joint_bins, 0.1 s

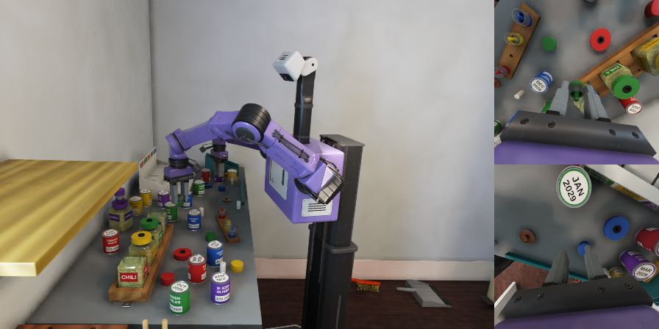R joints 111 127 80 122 37 129 -72, 257 -550 103, 0 0 -100, 36 -93 0, 32. L joints 132 1 52 84 -16 -80 20, 484 -34 168, 0 -1 -100, 87 49 -1, 31. Torso joints 724. Base. Camera 548 1180 627, -24 -94 -26, -97 24 4

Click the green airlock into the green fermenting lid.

121 134 132 123 134 120 93 87 125 128 125 118 129 123 134 56 128 128 128 128
